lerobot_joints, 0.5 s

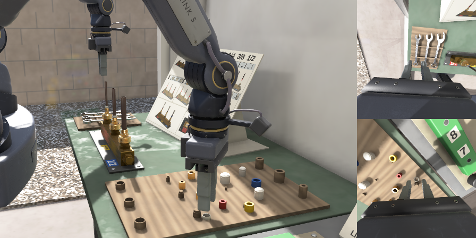R joints 7 41 -8 103 -26 34 47, 455 -292 826, 0 0 -100, -63 -77 0, 28. L joints 27 24 -10 89 -14 56 -29, 409 492 950, 0 0 -100, 0 -100 0, 24. Torso joints 530. Base. Camera 195 -843 1131, 34 91 -26, 94 -35 1
{"right_j1.pos": 7.3, "right_j2.pos": 41.3, "right_j3.pos": -8.5, "right_j4.pos": 103.1, "right_j5.pos": -25.7, "right_j6.pos": 33.6, "right_j7.pos": 47.1, "right_grip.pos": 25, "left_j1.pos": 27.0, "left_j2.pos": 23.9, "left_j3.pos": -10.4, "left_j4.pos": 89.5, "left_j5.pos": -14.4, "left_j6.pos": 56.0, "left_j7.pos": -29.2, "left_grip.pos": 22, "t1.pos": 530.1, "forward.pos": 0.0, "left.pos": 0.0, "turn_left.pos": 0.0}

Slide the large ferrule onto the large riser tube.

{"right_j1.pos": 7.6, "right_j2.pos": 43.1, "right_j3.pos": -8.9, "right_j4.pos": 102.9, "right_j5.pos": -26.0, "right_j6.pos": 31.9, "right_j7.pos": 47.4, "right_grip.pos": 25, "left_j1.pos": 27.0, "left_j2.pos": 23.9, "left_j3.pos": -10.4, "left_j4.pos": 89.4, "left_j5.pos": -14.4, "left_j6.pos": 56.0, "left_j7.pos": -29.2, "left_grip.pos": 22, "t1.pos": 530.0, "forward.pos": 0.0, "left.pos": -0.1, "turn_left.pos": 0.0}
